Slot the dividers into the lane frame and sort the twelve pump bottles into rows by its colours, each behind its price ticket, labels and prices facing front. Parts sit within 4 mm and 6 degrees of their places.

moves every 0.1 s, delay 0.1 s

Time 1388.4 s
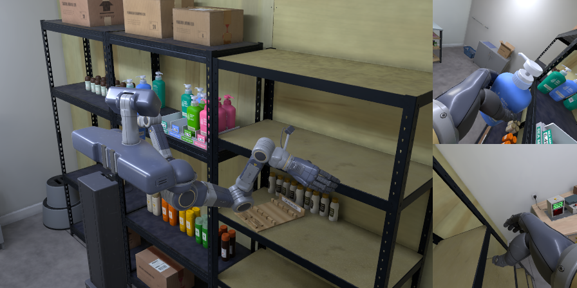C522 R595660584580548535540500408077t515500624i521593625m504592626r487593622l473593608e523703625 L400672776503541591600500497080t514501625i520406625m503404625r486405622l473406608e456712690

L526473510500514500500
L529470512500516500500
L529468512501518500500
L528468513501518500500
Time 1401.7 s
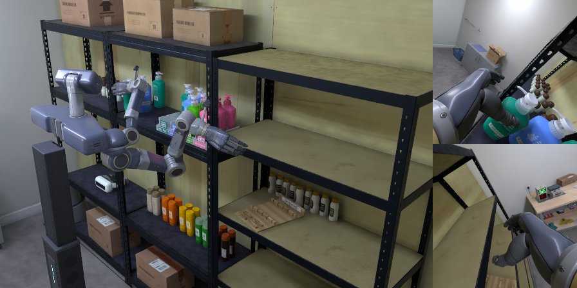C522 R524660664580548535540500408077t515500624i521593625m504592626r487593622l473593608e451703705 L368659874486531594599502514096t515512623i521394624m504394625r487393622l472398604e385701778

L521533493506489500500
L517527495505491500500
L512521498504493500500
L504513504502495499500
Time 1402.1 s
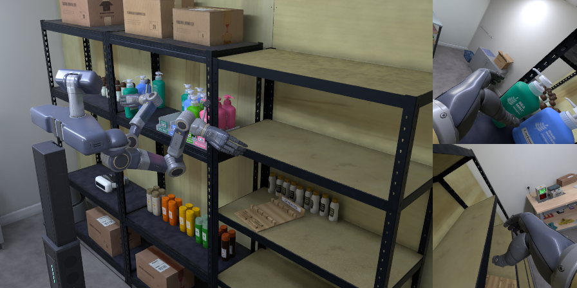C522 R524660664580548535540500408077t515500624i521593625m504592626r487593622l473593608e451703705 L376671872472523593596501529096t515512623i521394624m504394625r487393622l472398604e384705777

L498506508501498499500
L496501506
hold
hold
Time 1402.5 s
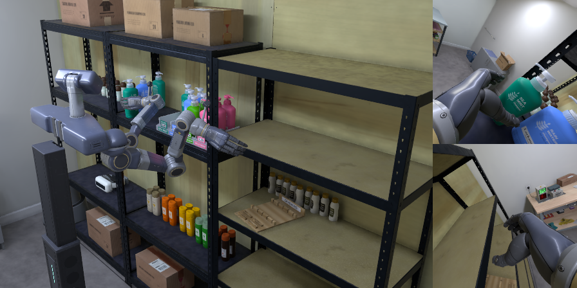C522 R523660664580548535540500408077t515500624i521593625m504592626r487593622l473593608e451703705 L376673874470522593595500531096t515512623i521394624m504394625r487393622l472398603e383703779

hold
hold
L499500499
hold
hold
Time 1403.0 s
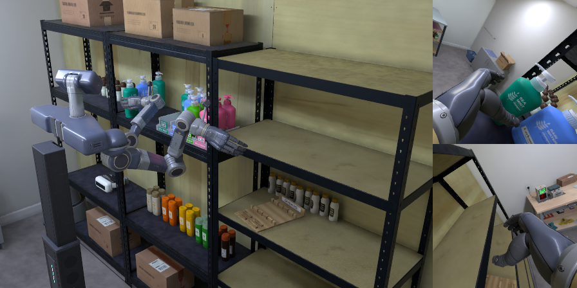C522 R524660664580548535540500408077t515500624i521593625m504592626r487593622l473593608e451703705 L376673874470522593595500530096t515512623i521394624m504394625r487393622l472397603e383703779

hold
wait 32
L496500507
L493500514
L491500518500499500500
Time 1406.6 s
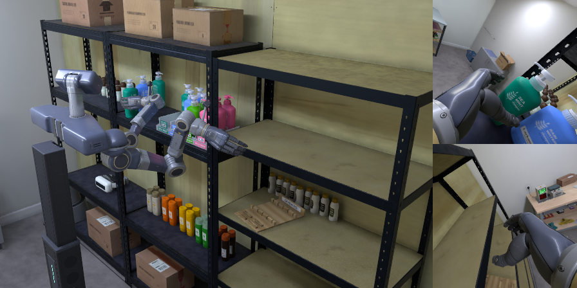C522 R524660664580548535540500408077t515500624i521593625m504592626r487593622l473593608e451703705 L375673877470522593595500530096t515512623i521394624m504394625r487393622l472397603e382702781

L491500519
L492499517500499500500
L493499514
L494499511
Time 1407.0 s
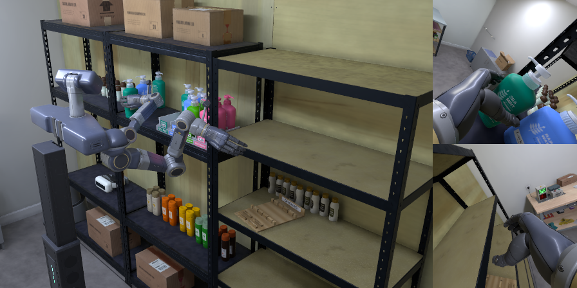C522 R523660664580548535540500408077t515500624i521593625m504592626r487593622l473593608e451703705 L372673885469522592595500532096t515512623i521394624m504394625r487393622l472397603e380697787

L495499507
L497499503
hold
hold
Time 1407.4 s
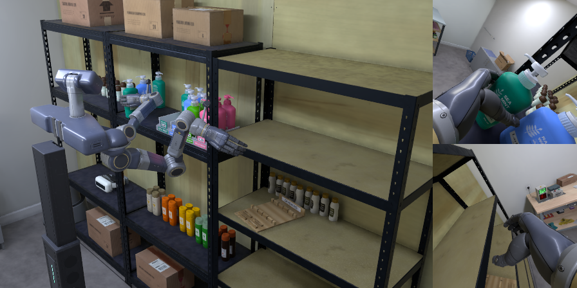C522 R523660664580548535540500408077t515500624i521593625m504592626r487593622l473593608e451703705 L371673888469522592595500532096t515512623i521394624m504394625r487393622l472397603e379695788

L498499498500499500500t500496501i500504501m500502500r500502500l500502501
Lt500484502i500514502m500510500r500510500l500508504
Li500516501m500512500r500511500l500510505
L498500499t500492501m500512500r500511500l500505502
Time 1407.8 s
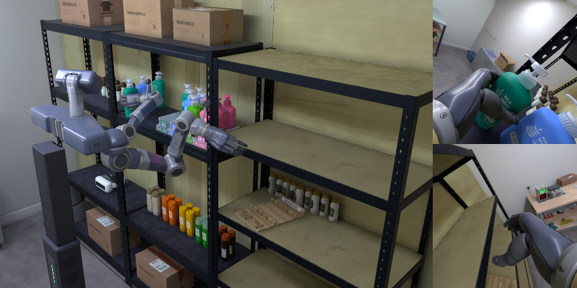C522 R523660664580548535540500408077t515500624i521593625m504592626r487593622l473593608e451703705 L371673888468522592594500533086t515504624i521403625m504402625r487402622l473405607e379695789

Li500500501m500499500r500504500l500501500
Lt500477501i500507502m500501500l500498499
Lt501459498i499516502m500504500r500503500
Lt502451495i499524501m500510500r500505500
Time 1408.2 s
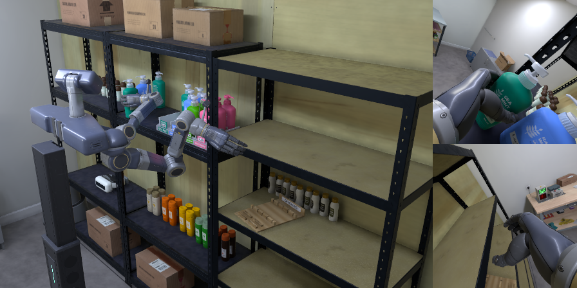C522 R524660664580548535540500408077t515500624i521593625m504592626r487593622l473593608e451703705 L372673888468522592595500533084t516502624i521403626m504403625r487403622l473405607e379695789

Lt502454495
Lt502453494i499525500m500512500r501507501l500502501
hold
hold
Lt501453493
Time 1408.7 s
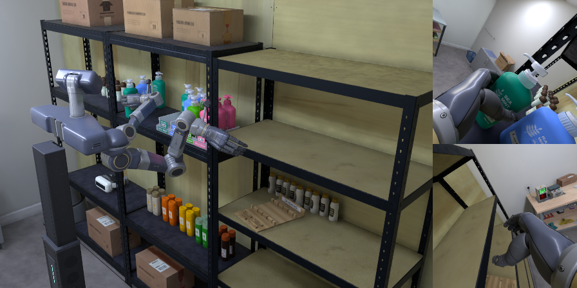C522 R524660664580548535540500408077t515500624i521593625m504592626r487593622l473593608e451703705 L372673888468522592594500533080t516501625i521406626m504405625r487405622l473406608e379695789

hold
L498496498500501499500
L498492498
L500487497501502500500
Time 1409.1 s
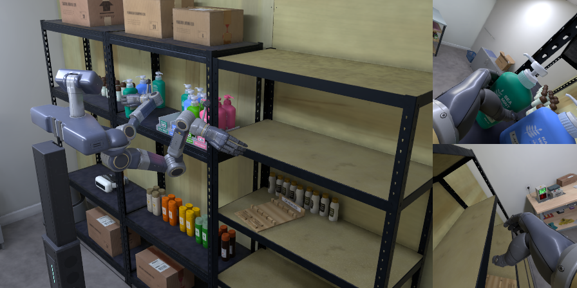C522 R524660664580548535540500408077t515500624i521593625m504592626r487593622l473593608e451703705 L371673888469523592595500532080t515501625i520406625m504405625r487404622l473407608e379695789

L502483494501504500500
L507481489501506500500t506454494r501506500e508499491
L513483484501507500500e509503486
L517486480501509500500t507454494e510507484
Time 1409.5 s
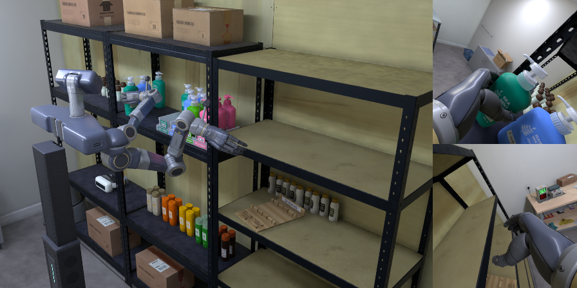C522 R523660665580548535540499408077t515500624i521593625m504592626r487593622l473593608e451703705 L374667886475523594597499525080t512500624i520406625m503404625r487403622l473407608e382696785

L519487478500511501500r500507501e510510481
L521486477500512500500e509509481
L523485475501513500500t507453493e510508479
L525484473501514500500e511506477
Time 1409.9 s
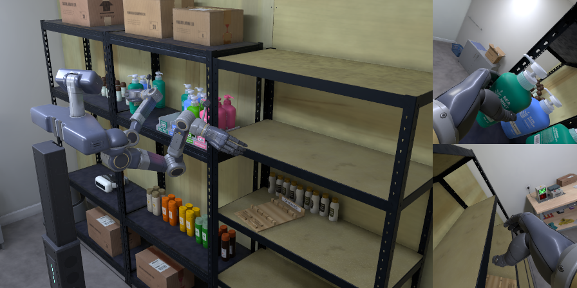C522 R524660664580548535540500408077t515500624i521593625m504592626r487593622l473593608e451703705 L384662877492523597600499508080t513500625i520406625m503405625r486404622l473407608e386701775

L527484471500515500500
L530483469500516500500
L531483468500517500500
L531483469500518500500
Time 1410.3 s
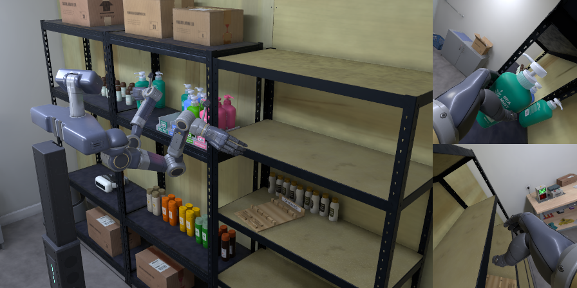C522 R523660664580548535540500408077t515500624i521593625m504592626r487593622l473593608e451703705 L398656864516523596599500484080t514500625i520406625m503404625r486404622l473407608e391703764

L531482469501518500500
L530483470501518500500e508497477
L530483471500518500500
L528483472500518500500
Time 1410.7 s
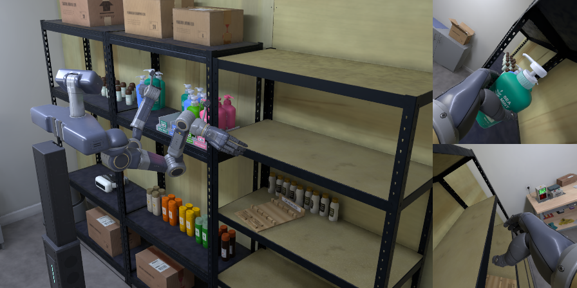C522 R524660664580548535540500408077t515500624i521593625m504592626r487593622l473593608e451703705 L414649851542523588590500457080t514500625i520406625m503404625r486404622l473407608e394702754

L526484474501518499500
L523488478501517499500
L521492481500518500500
L520497483500518500500
